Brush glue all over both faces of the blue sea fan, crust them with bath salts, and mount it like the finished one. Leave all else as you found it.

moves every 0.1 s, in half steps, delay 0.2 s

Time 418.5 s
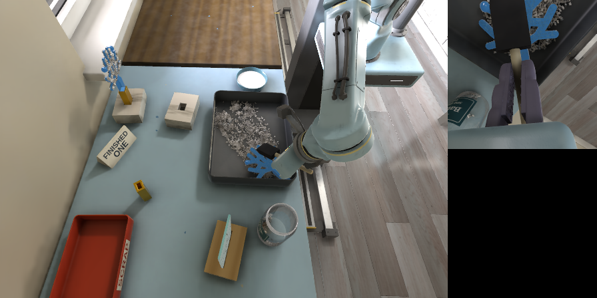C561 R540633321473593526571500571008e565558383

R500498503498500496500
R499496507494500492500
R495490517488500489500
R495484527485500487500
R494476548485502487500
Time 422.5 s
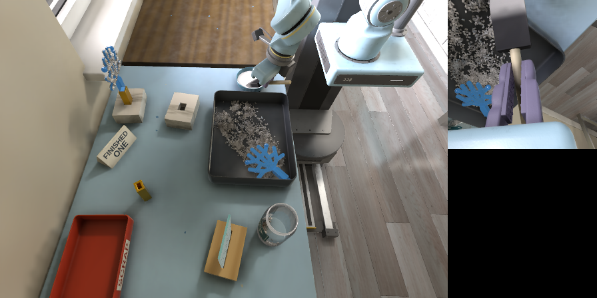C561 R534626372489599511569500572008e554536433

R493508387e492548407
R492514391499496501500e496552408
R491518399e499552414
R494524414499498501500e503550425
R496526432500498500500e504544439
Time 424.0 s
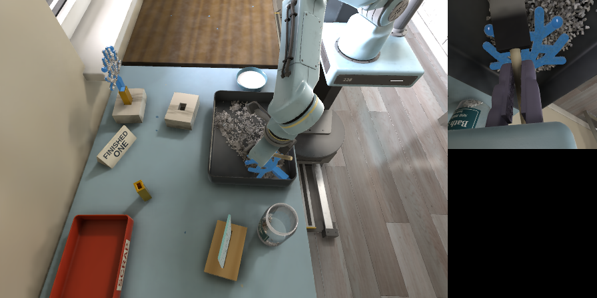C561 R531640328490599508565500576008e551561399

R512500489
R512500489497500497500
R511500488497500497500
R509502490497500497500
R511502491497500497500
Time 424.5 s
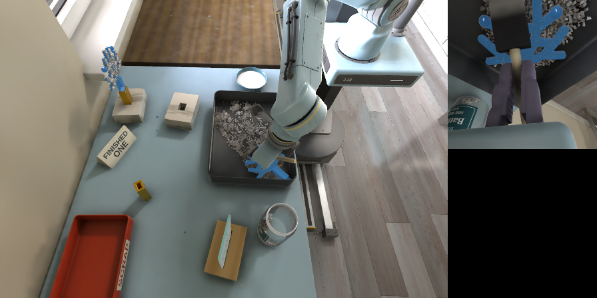C561 R534640326492599507565500576009e551561397

R512500489
R512500489498500496500
R512502489
R511502491497500497500
R512500489
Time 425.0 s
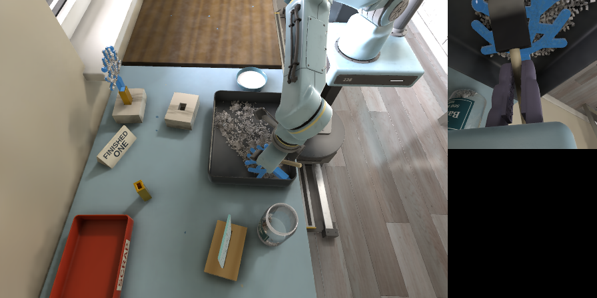C561 R537640323494600505565500576009e552562396

R511500491497500497500
R511502491
R511502491497500497500
R512502489
R511502491498500496500
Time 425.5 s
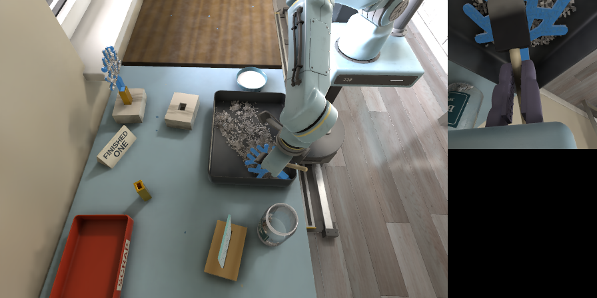C561 R540640321495600504565500576009e552562395

R509502490
R509500490497500497500
R512500489497500497500
R511500491
R512502489497500497500
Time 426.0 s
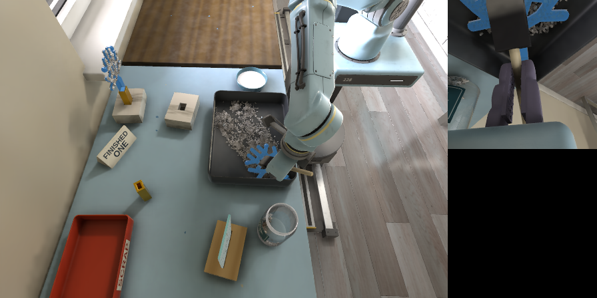C561 R543640318497600502565500576009e553563394

R512502489
R511500491497500497500
R512500489e496510499
R509502490498500496500e497510497
Re500506497
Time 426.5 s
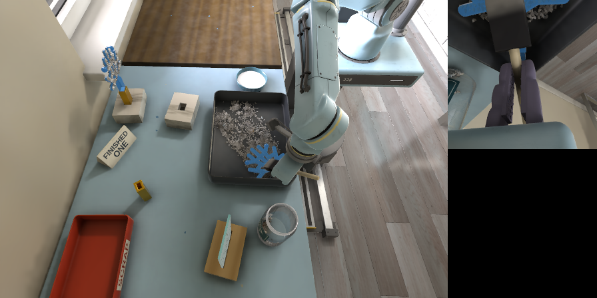C561 R546640315499600500565500576009e553564392

R503500497
R499494501
R497490503
R497486503
R499486501
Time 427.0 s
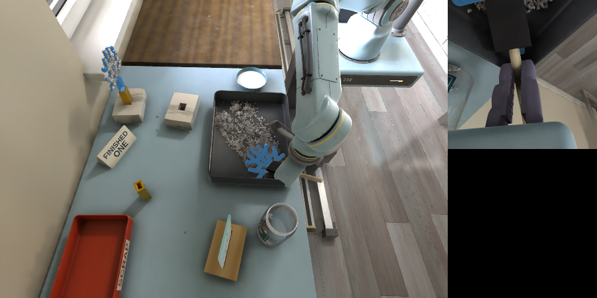C561 R547639314501600500565500576008e553564392

hold
R499498501
hold
hold
hold
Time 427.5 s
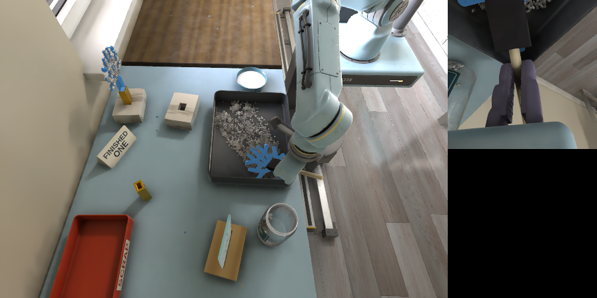C561 R546637315501600500565500576008e554563393

hold
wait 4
R483500507499490499500
R467502516496478496500
R457506521495474493500
R459512519495476493500
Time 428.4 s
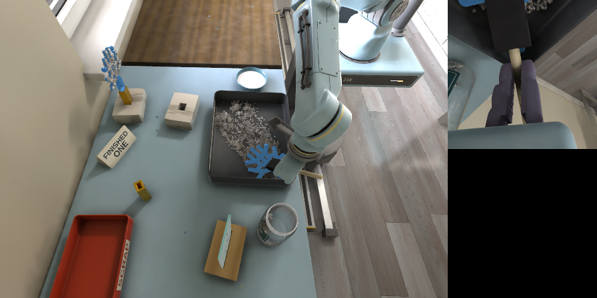C561 R544637316502600499561500579008e552564395

R475514510497484495500
R493512505498494496500
R507506498497498497500
R511506497497496497500
R512504495498496496500
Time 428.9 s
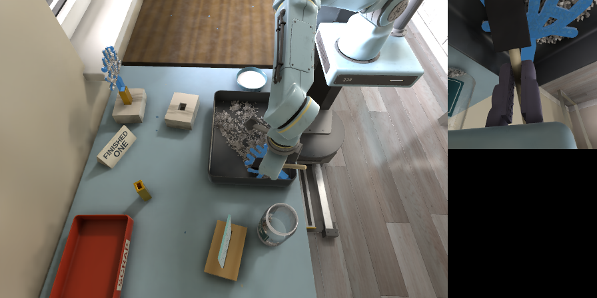C561 R538640319507600496548500588009e548567398

R515502492498496496500
R514500494498496496500e496508499
R515500495500496497500e497506500
R514502496499496499500
R515502495497496497500
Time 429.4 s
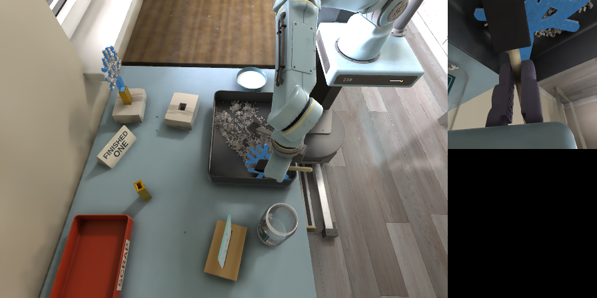C561 R541640317510599495545500589008e548568398

R512500495498496496500
R512500495500494497500
R514502494500494497500
R514502494498496496500
R512500495498496496500
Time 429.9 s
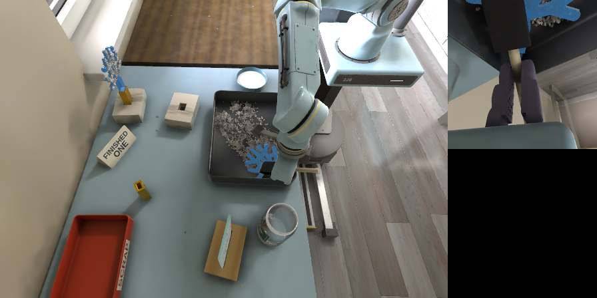C561 R544640316511599495541500591009e548568397

R512500495
R508500497499498499500
hold
R500492503501500501500
R502482507502500504500
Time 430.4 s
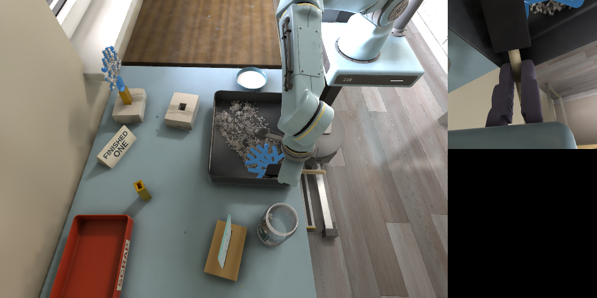C561 R547640315513599494538500592009e548568396

R501466517502502504500
R496454531502504504500
R492452551501508501500e494456551
R490456571500510500500e487454572
R488468591499512499500e484454590
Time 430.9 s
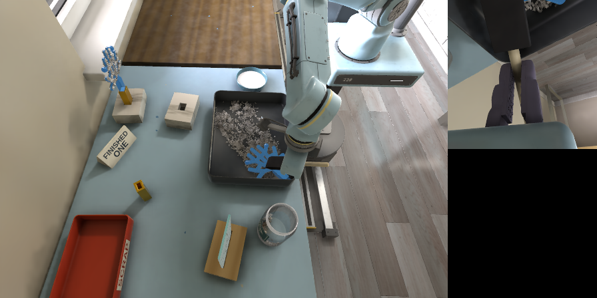C561 R547632320510599495540500592008e549560403

R488480604500512497500e485458601
R485494613500512497500e488464604
R484500620500514497500e494464609
R486500618500514497500e501468608
R484502617500514500500e508472606
